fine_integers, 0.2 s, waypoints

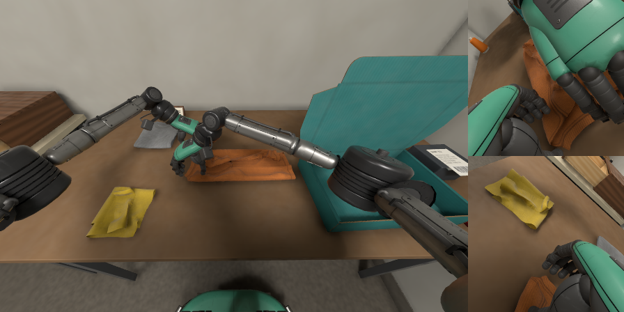R 492 141 40, 0 -2 -100, 1 100 -2, 57, tips 15 11 124, 21 83 125, 4 83 125, -13 83 121, -28 85 109. L 613 151 38, 1 -2 -100, 0 100 -2, 53, tips 15 -13 124, 21 -81 125, 4 -81 125, -13 -82 122, -28 -84 110. Base. Head 0 35. Camera 164 0 452, 70 0 -71, 0 -100 0
49239,14125,4000,-97,-31382,349,5672,1488,1094,12441,2083,8275,12529,390,8258,12507,-1272,8339,12140,-2773,8518,10933,61348,15098,3768,-24,31343,-245,5330,1483,-1265,12414,2135,-8078,12523,404,-8111,12518,-1272,-8178,12168,-2762,-8420,10968,0,0,0,-15,6185

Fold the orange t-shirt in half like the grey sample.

49180,14231,3158,-96,-31466,349,5706,1497,1029,12439,2079,8294,12529,395,8255,12505,-1270,8358,12142,-2763,8519,10933,61562,14904,2921,-25,31428,-240,5331,1491,-1251,12414,2131,-8098,12524,408,-8117,12514,-1266,-8146,12168,-2753,-8425,10967,3,-1,1,-18,6184
